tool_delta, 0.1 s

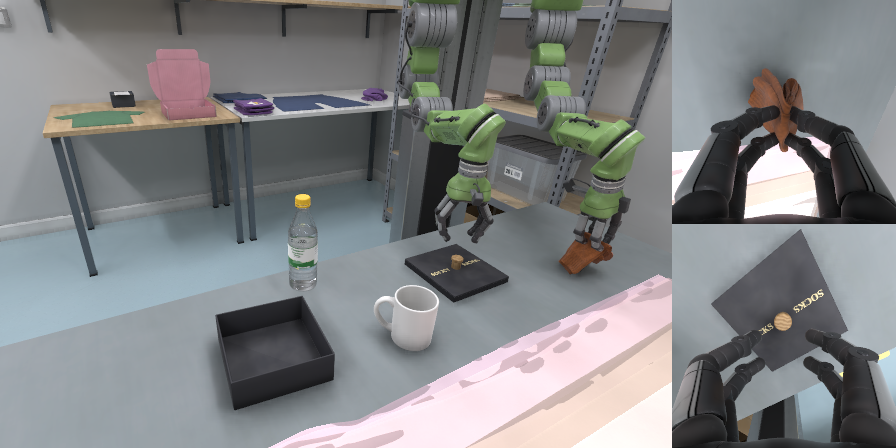R 309 438 842, 0 100 1, -100 0 5, 48, tips 19 -32 146, 18 32 146, -18 31 147, -18 -31 147. L 632 442 837, 24 96 15, 81 -28 51, 6, tips 18 9 146, 18 -13 146, -18 -12 147, -18 7 148. Base. Camera 538, 2 45 89, 100 -3 0

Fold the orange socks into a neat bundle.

R500500500500500500501t500500500i500500500m500501500r500500500 L500515493493500500494t500476486i500534479m500538476r500464475
